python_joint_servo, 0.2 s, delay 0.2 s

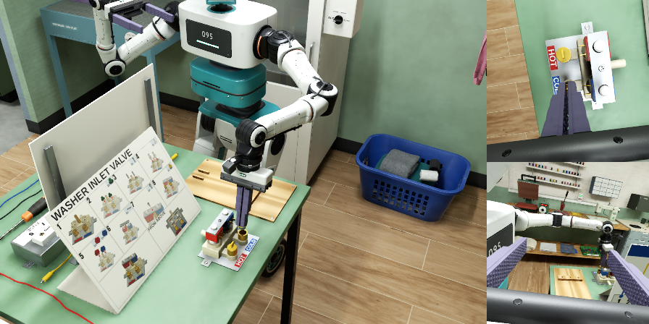R joints 45 34 5 128 -60 80 -12, 306 -82 429, -2 99 -12, 100 3 3, 128. L joints 78 58 -72 69 -103 84 20, 574 477 82, 19 4 -98, 18 -98 0, 3. Torso joints 378. Base. Camera 1347 1070 992, -64 -49 -59, -61 79 0
right.servo_j([0.786, 0.590, 0.084, 2.237, -1.041, 1.399, -0.208])
right.gripper.move(0.128)
left.servo_j([1.363, 1.021, -1.264, 1.207, -1.789, 1.467, 0.347])
left.gripper.move(0.003)
torso.move(0.378)
base.move(0.000, 0.000, 0.000)

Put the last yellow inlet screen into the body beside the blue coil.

left.servo_j([1.338, 1.022, -1.268, 1.209, -1.792, 1.437, 0.351])
left.gripper.move(0.000)
